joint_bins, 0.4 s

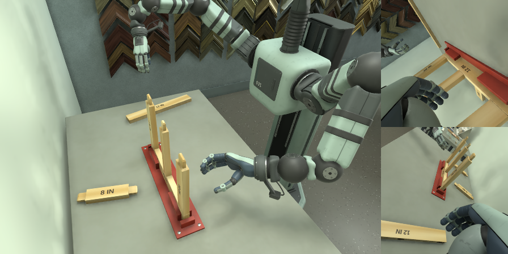R joints 136 34 44 64 56 -67 -108, 536 -252 184, -15 2 -99, 40 92 -4, 56, tips 13 5 104, 18 74 105, 3 74 105, -10 74 102. L joints 152 35 -33 113 -64 -3 -145, 533 326 120, 95 3 -33, -3 100 0, 55, tips 12 -5 104, 17 -73 106, 3 -73 105, -11 -73 102. Torso joints 571. Base. Camera 754 688 637, -31 -71 -63, -92 39 1

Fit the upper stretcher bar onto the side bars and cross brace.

87 95 118 102 92 95 107 177 128 128 128 128 128 128 128 128 128 128 128 128 159 85 103 167 132 139 183 183 128 128 128 129 128 128 128 128 128 128 128 128 127 128 128 128
